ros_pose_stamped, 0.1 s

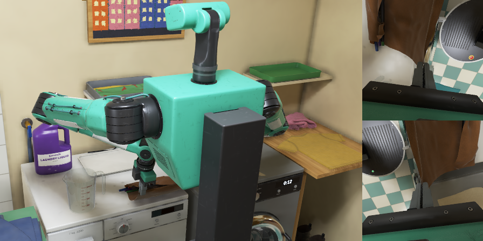R 310 -153 99, 18 0 -98, 98 -1 18, 2. L 317 75 96, 19 -1 -98, -98 2 -19, 2. Base. Camera -1005 691 991, 80 -47 -38, -49 -87 5
right_pose: {position: {x: 0.3100, y: -0.1529, z: 0.0986}, orientation: {x: 0.706, y: 0.702, z: 0.067, w: 0.064}}
right_gripper: {position: 0.0022}
left_pose: {position: {x: 0.3173, y: 0.0752, z: 0.0960}, orientation: {x: -0.697, y: 0.710, z: -0.070, w: 0.067}}
left_gripper: {position: 0.0021}
base: {forward: 0.0000, left: 0.0000, turn_left: 0.000}

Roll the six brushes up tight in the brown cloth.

right_pose: {position: {x: 0.3242, y: -0.1530, z: 0.1182}, orientation: {x: 0.706, y: 0.702, z: 0.071, w: 0.067}}
right_gripper: {position: 0.0053}
left_pose: {position: {x: 0.3316, y: 0.0750, z: 0.1162}, orientation: {x: -0.697, y: 0.710, z: -0.073, w: 0.070}}
left_gripper: {position: 0.0048}
